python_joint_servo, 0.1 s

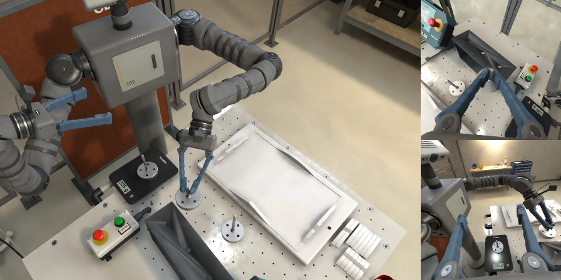R joints 52 40 11 114 -90 126 -63, 343 -223 1317, -12 95 -29, 99 15 9, 124. L joints 88 23 -75 103 -136 72 15, 604 -101 1136, 51 -58 -63, -75 -66 0, 8. Camera 998 -283 1937, -50 33 -80, 55 83 0
right.servo_j([0.912, 0.699, 0.194, 1.989, -1.579, 2.194, -1.097])
right.gripper.move(0.124)
left.servo_j([1.529, 0.400, -1.304, 1.795, -2.373, 1.252, 0.264])
left.gripper.move(0.008)

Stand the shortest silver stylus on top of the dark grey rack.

right.servo_j([0.910, 0.698, 0.196, 1.989, -1.579, 2.194, -1.097])
left.servo_j([1.552, 0.256, -1.307, 1.542, -2.359, 1.214, 0.206])
left.gripper.move(0.000)
